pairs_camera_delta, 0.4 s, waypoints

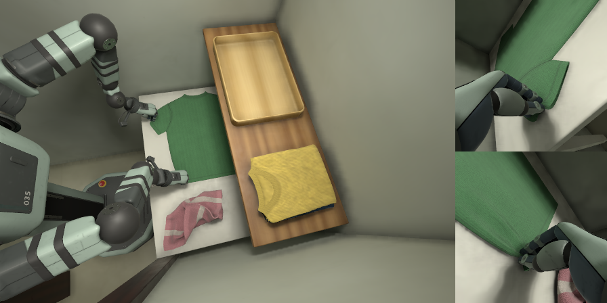R -201 117 948, -10 32 94, 97 -18 16, 0, tips 12 32 105, 18 43 106, 3 41 105, -10 38 103. L -352 -153 1021, -10 31 95, -97 18 -16, 0, tips 13 -32 106, 18 -43 106, 3 -41 106, -10 -39 102. Base. Camera 965, 10 -32 -94

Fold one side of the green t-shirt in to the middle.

R: position x=-2 y=+1 z=+2 rotation rx=-0.1 ry=-0.2 rz=+0.1 thumb thumb_x=+6 thumb_y=+40 thumb_z=-25 index index_x=-3 index_y=-24 index_z=-13 middle middle_x=+2 middle_y=-12 middle_z=-7 ring ring_x=+0 ring_y=+0 ring_z=+0 | L: position x=-2 y=+0 z=+2 rotation rx=+0.0 ry=-0.4 rz=+0.2 thumb thumb_x=+6 thumb_y=-44 thumb_z=-25 index index_x=-3 index_y=+25 index_z=-13 middle middle_x=+2 middle_y=+12 middle_z=-7 ring ring_x=+0 ring_y=+0 ring_z=+0 | base forward=+0 left=+0 turn_left=+0.0
